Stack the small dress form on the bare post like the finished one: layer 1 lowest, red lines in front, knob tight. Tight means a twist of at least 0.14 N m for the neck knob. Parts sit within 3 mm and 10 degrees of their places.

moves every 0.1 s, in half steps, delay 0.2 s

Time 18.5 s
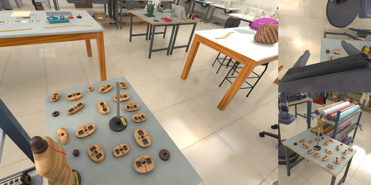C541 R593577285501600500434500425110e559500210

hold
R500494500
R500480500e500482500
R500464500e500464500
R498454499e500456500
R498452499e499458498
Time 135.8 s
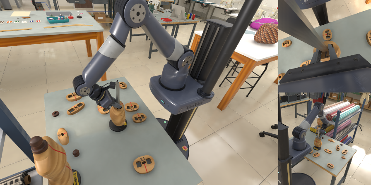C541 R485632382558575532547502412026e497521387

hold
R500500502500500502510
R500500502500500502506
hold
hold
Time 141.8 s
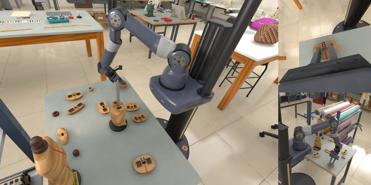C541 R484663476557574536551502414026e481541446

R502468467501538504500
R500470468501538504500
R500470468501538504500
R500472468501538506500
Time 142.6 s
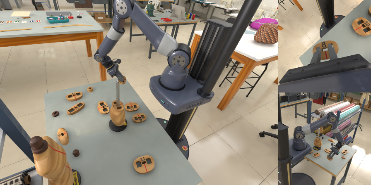C541 R484646463561579504499505400026e488527447

R498470470501536506500
R498470470501538506500
R496470470499538506500
R494470469499538504500
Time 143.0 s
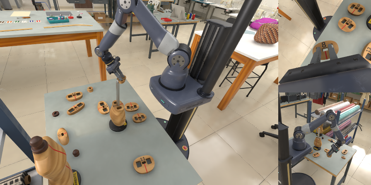C541 R484640456557581488472505404026e493521447

R494470469501536504500
R494470469501536506500
R492472471501538506500
R492472473501538506500
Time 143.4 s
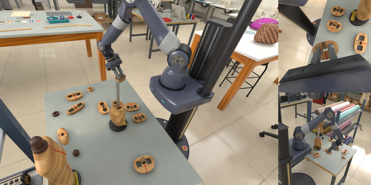C541 R483634449548583473446504416026e498515447

R492472473501536506500
R492470473503536506500
R490470473503536506500
R490472473501536506500
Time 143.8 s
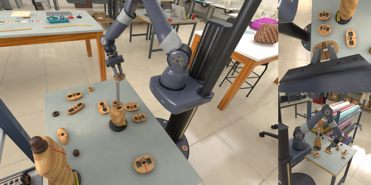C541 R481628443534586462424501435026e505508446

R491472475501538508500
R491470475503538508500
R491468475503536508500
R489470475501536508500
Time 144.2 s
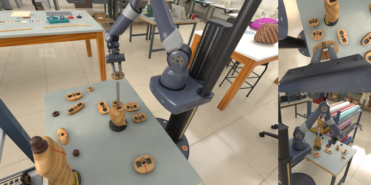C541 R479622437518588456409498458026e512502443

R489470477501536508500
R491470479503536508500
R491468479505536507500
R489470479505536507500
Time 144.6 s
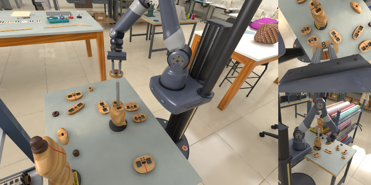C541 R476615431501589454401493485026e521495438

R489472479505536507500
R492472481505536507500
R492472481505536509500
R492474483505534509500
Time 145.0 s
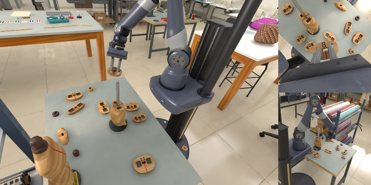C541 R474609427484590460402487512026e532490432

R492474485503532510500
R493478489503526510500
R497486492501516506500
R499494496500508502500
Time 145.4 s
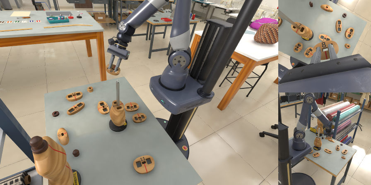C541 R472603423468590470409480536026e543486426

hold
hold
hold
hold
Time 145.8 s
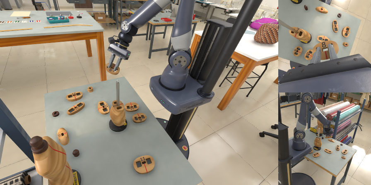C541 R471601421463589473413477543026e546485425

hold
R498500502
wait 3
B498504500
B494514500
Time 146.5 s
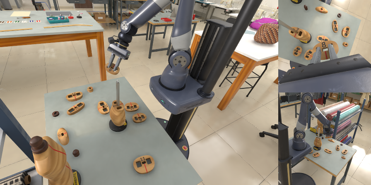C541 R471601422463589473413477543026e546485425

B488528500
B483540500
B480547500
B479550500
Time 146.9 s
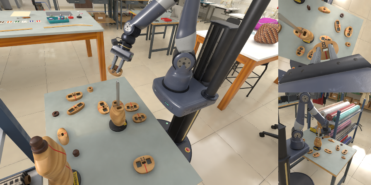C541 R478602416463589473413477543026e551485420

B479549500
B482542500
B487530500
B493516499
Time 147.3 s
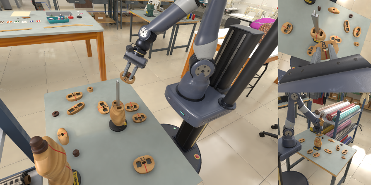C541 R496601401463589473413477543026e568485405

hold
hold
hold
hold
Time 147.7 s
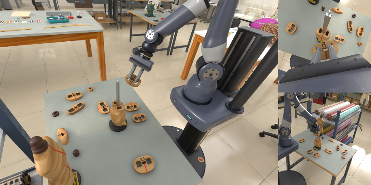C541 R501601397463589473413477543026e575485400

hold
hold
R500498500498502500500
R493490495494510501500
R486480488488518502500
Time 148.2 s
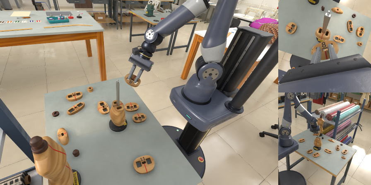C541 R500601397463589473413477543026e575485400

R480470482484524502500
R475462481482530504500
R479460481483534506500
R486462482485534506500
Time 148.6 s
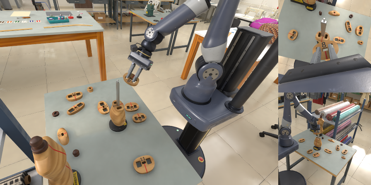C541 R498597394459586471419480555026e577485399

R490458485485534506500
R488454487481532507500
R469456480475526507500
R449462468472518506500
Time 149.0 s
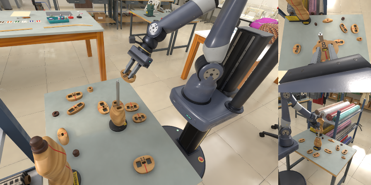C541 R494589390448581473437485576026e585484397

R448476458480514503500
R460492459490510499500
R480516472496506499500
R497534490500502498500
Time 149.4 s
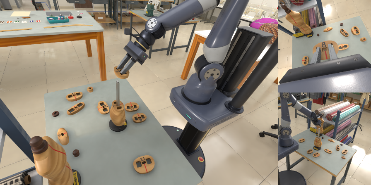C541 R485581384441574468450498587026e585484396

R502524500
hold
R500500502
hold
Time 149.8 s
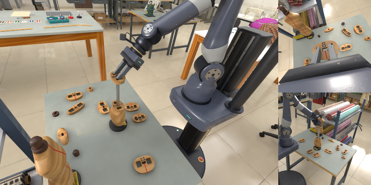C541 R483585380441574468453500588026e579485396

R500500500
R500504500
R500508500
R500512500500500498500
R500512500
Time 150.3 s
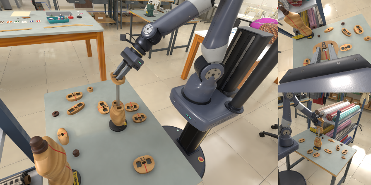C541 R483586380441574468453500588026e578485396

R500510502
R502510502
R500510500
R500512500
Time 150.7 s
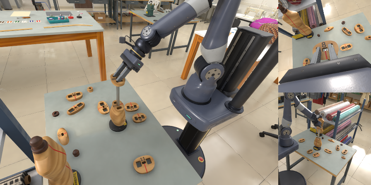C541 R483589380441575468453500588026e576485396

R500512502
hold
R500502500
hold
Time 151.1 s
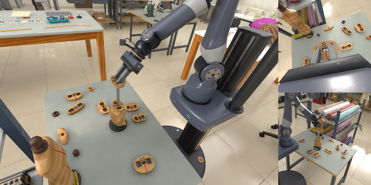C541 R483591380441575468453500588026e574485396

hold
R500522500
R500546500
R500556500
R500556500
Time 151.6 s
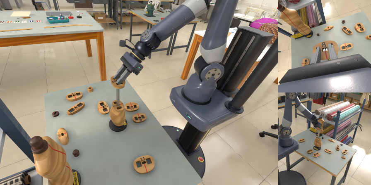C541 R483593380441574468453500588026e572486397

R500558500
R500558500
R500562500
R500568500
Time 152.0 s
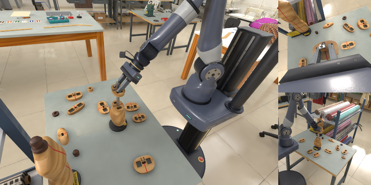C541 R482606380441574468453500588026e560489397

R500574500
R500570500
R500548500
R500526500
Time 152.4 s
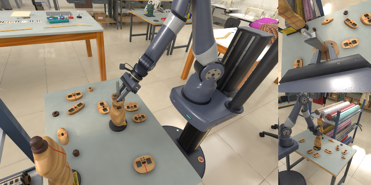C541 R482621380441574468453500588026e543497398

R500510500
hold
hold
R500500500500500500510
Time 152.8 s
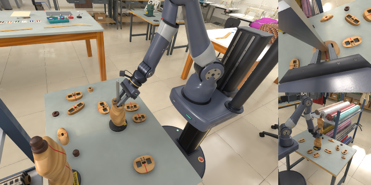C541 R482628380440574468453500588026e536503398

R500500500500500500506
hold
hold
hold
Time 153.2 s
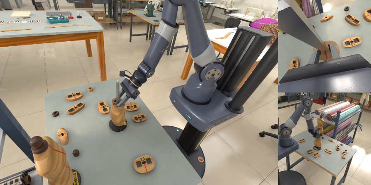C541 R482628380440574468453500588036e536503398

R502498502
R509490505
R519476510
R532462516500498500500
R546452524500494500500
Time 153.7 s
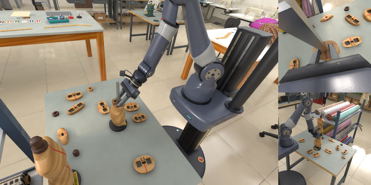C541 R482627380440574468453500588032e537502398

R546464526500486502500
R535494520502474502500
R526518513502466502500
R524526511500464502500
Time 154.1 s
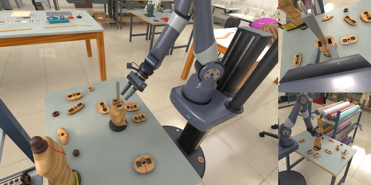C541 R491619385442573465448499586032e548495402

R524526513500462500500
R522526513500462500500
R520530514500464500500
R518534512500464500500
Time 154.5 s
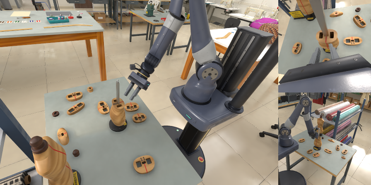C541 R497624388452574452427498569032e544499410

R518536512500462500500
R516536512500464500500
R516538512500464500500
R518538512500464500500
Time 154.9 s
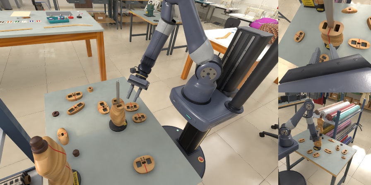C541 R501631391467574441411497546032e537506419

R518538514502462500500
R518538516502464500500
R518540516500464498500
R520540516500464498500
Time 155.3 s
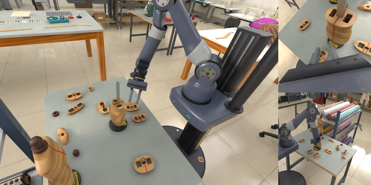C541 R505639394485574435402497519032e530514424

R520540516500462500500
R518540516500462500500
R518540516502464498500
R520542514502464498500
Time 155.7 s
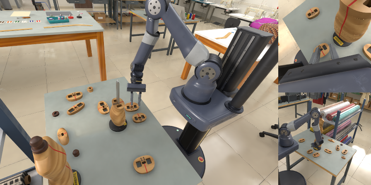C541 R509648397504574433400498491032e524523428

R519542504500470498500
R519542489500482500500
R514532484500492500500
R507514489
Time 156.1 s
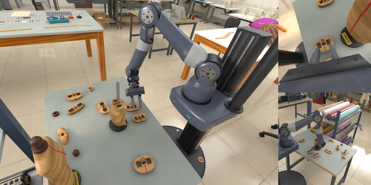C541 R513658400523574437406500466032e518533429

R502502498
hold
hold
hold
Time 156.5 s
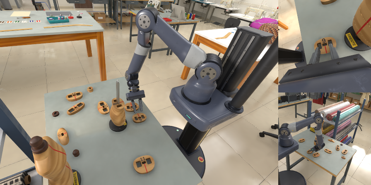C541 R514662398525574438407500463032e515536428

hold
hold
R502498498
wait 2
R500500500
R502502498
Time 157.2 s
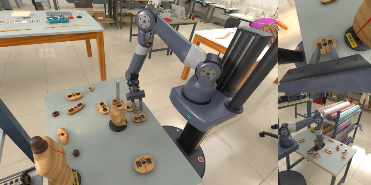C541 R514662398525574438407500463032e515536428

R506516487
R511530474502500500500
R512534470
R513532474
R508518485
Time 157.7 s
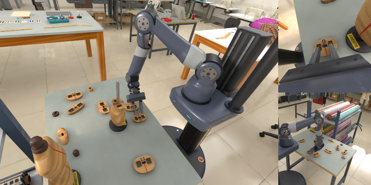C541 R515666395525574438407500463032e513539427

R503504496
hold
hold
R502500500500500500467
hold
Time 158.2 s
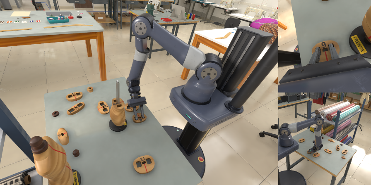C541 R517670391525574438407500463032e511543425

hold
R500498500
hold
hold
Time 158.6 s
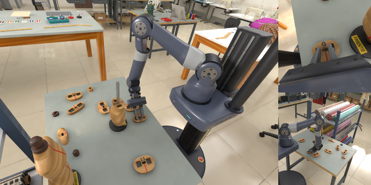C541 R517670391525574438407500463026e511543425

R500484500
R500462500
R494438499502506502500
R478416499504518501500
R466406498506528501500
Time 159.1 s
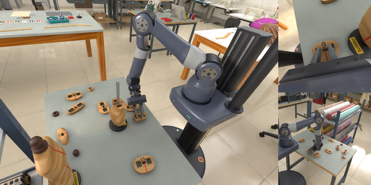C541 R516665391524575438407500463026e512539424

R462410501506534503500
R466416504505536505500
R475418509503536506500
R481422511505536505500
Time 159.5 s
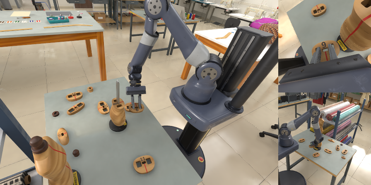C541 R509645391509578438401499484026e523520421

R483428512505536505500
R479436513506538503500
R473448512508536501500
R467460506508536501500
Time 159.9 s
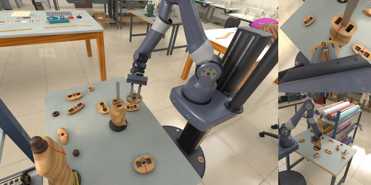C541 R504627394487581443401495516026e541502416

R458470501508536499500
R455478498505536495500
R455482496501538494500
R458472499496536497500
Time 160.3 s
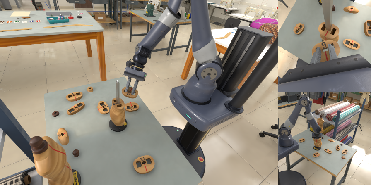C541 R497620395475584452408495539026e547497412

R461450507490536501500
R466426515489532506500
R472404518491528511500
R478394515492526513500
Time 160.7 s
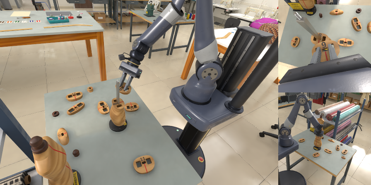C541 R487612395463582456422499563026e551494408

R487390508492526513500
R493400491493526509500
R495416464495526505500
R496448438496524502500
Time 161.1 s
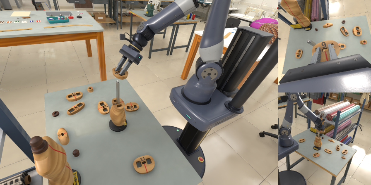C541 R483589398448576461437497577026e569487403

R497484416496522499500
R498514424496516499500
R499534460498508498500
R500534488
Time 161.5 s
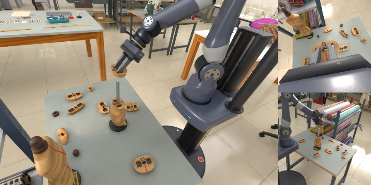C541 R483580383441574468451499587026e583484397

hold
R502504502
hold
hold
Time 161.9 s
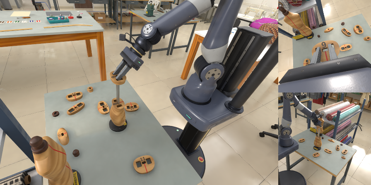C541 R482586380441574469453500588026e579485396

R500502500
R500506500
R500510502
R500510502
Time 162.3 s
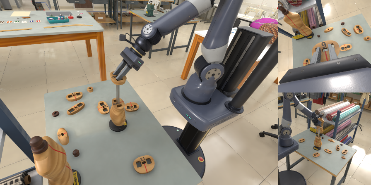C541 R483586380441574469453499588026e579485396

R500510500
R500512500
R500512500
R500510502
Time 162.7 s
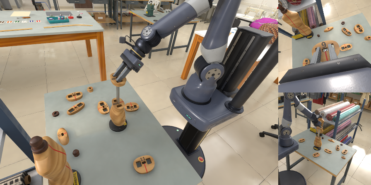C541 R482589380441574469453500588026e576485396

R500510502
R500508500
R500506500
hold
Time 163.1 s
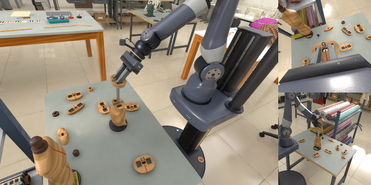C541 R482591380441574469453500588026e574485396

hold
hold
R500520500
R500542500498498500500
R498552500
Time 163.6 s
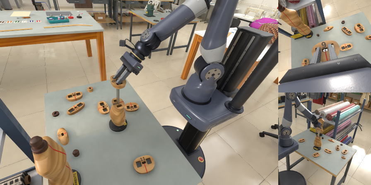C541 R482591380441574469453500588026e574486396

R498552500500500500500
R500552498
R500554498
R498556500
